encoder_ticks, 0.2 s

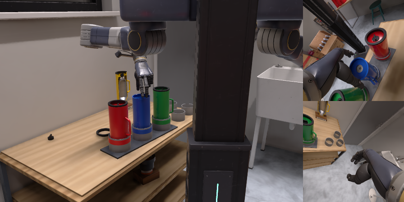R joints 53 67 -63 115 56 -91 29, 475 -184 361, 0 0 -100, 96 28 0, 43, tips 15 17 124, 24 76 125, 6 76 125, -10 40 66, -22 39 59. L joints 47 88 -102 74 119 -103 -132, 415 265 254, 0 0 -100, 94 35 0, 96, tips 15 12 123, 24 -106 124, 7 -106 125, -10 -40 66, -21 -39 60. Torso joints 669. Base. Camera -827 140 615, 95 6 -31, 6 -100 -1
2654,2809,1328,3352,2691,1011,2383,43,15,17,124,24,76,125,6,76,125,-10,40,66,-22,39,59,2581,3052,891,2890,3397,871,548,96,15,12,123,24,-106,124,7,-106,125,-10,-40,66,-21,-39,60,669,0,0,2048

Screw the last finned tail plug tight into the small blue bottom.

2654,2809,1328,3352,2691,1011,2383,44,15,18,124,24,76,125,6,75,125,-10,40,65,-21,39,60,2581,3052,891,2892,3396,873,550,96,15,11,124,24,-106,124,7,-106,125,-10,-40,65,-22,-39,60,669,0,0,2048
